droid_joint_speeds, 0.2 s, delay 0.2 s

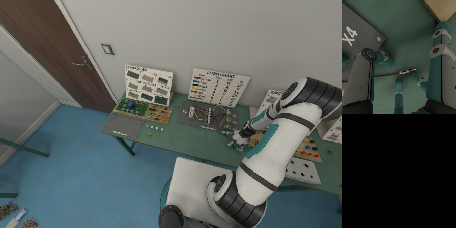R joints 24 51 115 -3 14 173, 457 -176 854, 0 -1 -100, -97 24 0, 44, tips 0 -30 133, 106 -31 136, 18 24 132, -18 24 132, -111 -35 131. Torso joints 827. Base. Camera 9 206 1760, 53 14 -83, 25 -97 0

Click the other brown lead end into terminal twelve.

[0.00, 0.00, 0.00, 0.00, 0.00, -0.01, 0.72, 0.000, 0.000, 0.000, -0.004, -0.006, -0.001, 0.000, 0.000, 0.000, 0.000, 0.000, 0.000, -0.003, -0.004, -0.007, -0.001, 0.000, 0.000, 0.00]
